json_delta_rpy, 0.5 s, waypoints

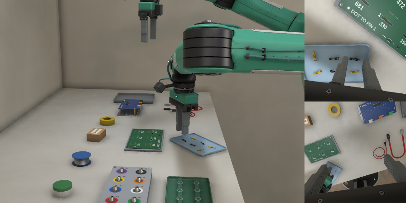R 672 -62 1111, 0 0 -100, 0 -100 0, 110. L 513 124 845, 0 1 -100, 59 -81 -1, 28. Camera 328 1262 1231, 23 -94 -25, -97 -24 1

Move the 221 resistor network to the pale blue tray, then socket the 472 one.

{"right": {"position": {"x": 0.1, "y": -0.2, "z": 0.0}, "rotation": {"roll": 0.0, "pitch": -0.1, "yaw": 0.0}}, "left": {"position": {"x": 1.1, "y": 1.0, "z": -28.3}, "rotation": {"roll": 0.0, "pitch": -0.1, "yaw": -0.1}}}
